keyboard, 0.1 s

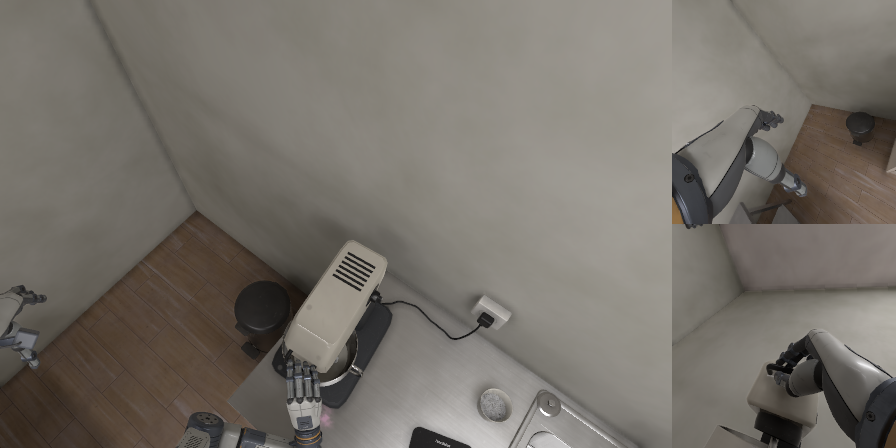R -92 1096 224, -12 -2 99, -2 -100 -2, 6, tips 16 40 123, 21 63 128, 4 58 126, -12 51 122, -28 61 110. L -525 788 226, 0 100 0, 26 0 -97, 96, tips 15 12 123, 21 -106 124, 4 -106 125, -13 -107 122, -28 -104 102. Camera 2289, 1 87 49, 100 -1 0

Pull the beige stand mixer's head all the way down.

R> s4 x6 thumb 0 -1 0 index 0 5 1 middle 0 2 1 ring 0 1 0 little -1 3 1
